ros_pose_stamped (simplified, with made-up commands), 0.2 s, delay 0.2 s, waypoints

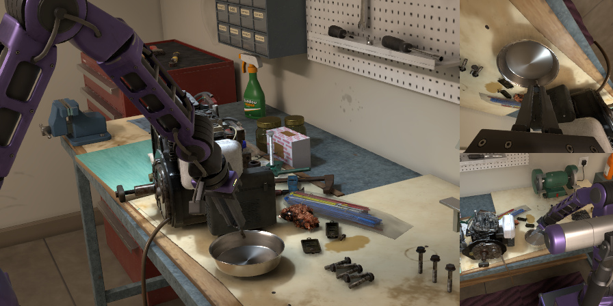R 522 137 97, 41 32 -85, -62 79 0, 12. Camera 34 -1009 663, 37 87 -32, 91 -41 -7
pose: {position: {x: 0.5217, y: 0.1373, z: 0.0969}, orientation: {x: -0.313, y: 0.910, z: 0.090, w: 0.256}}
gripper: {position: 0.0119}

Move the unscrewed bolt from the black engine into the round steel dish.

pose: {position: {x: 0.5203, y: 0.1366, z: 0.0758}, orientation: {x: -0.313, y: 0.910, z: 0.090, w: 0.257}}
gripper: {position: 0.0000}
